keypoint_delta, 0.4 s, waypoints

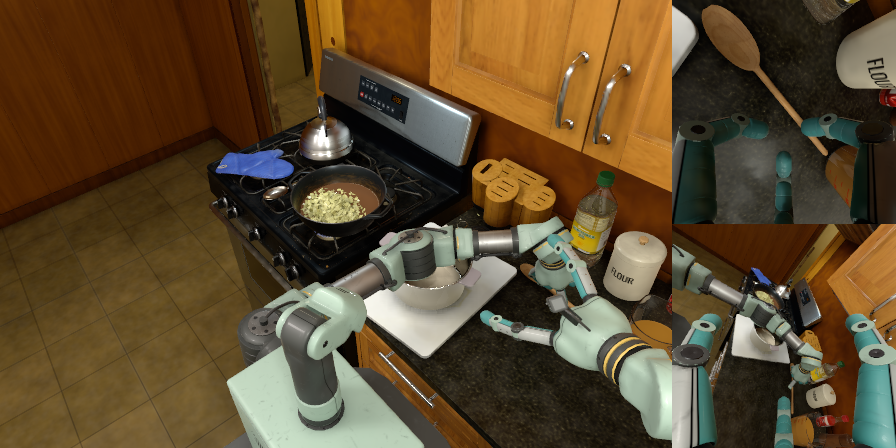R 237 597 505, -30 30 90, 93 -13 35, 142, tips 0 -82 147, 71 41 147, -71 41 147. L 449 988 842, 34 92 17, 87 -38 32, 38, tips 0 29 135, 23 -13 132, -22 -13 132. Camera 1061, -6 65 76, 100 9 0

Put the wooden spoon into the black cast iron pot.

R500500500500500500500500500 L518527495515486516517499501t500500498i501500501m498499501
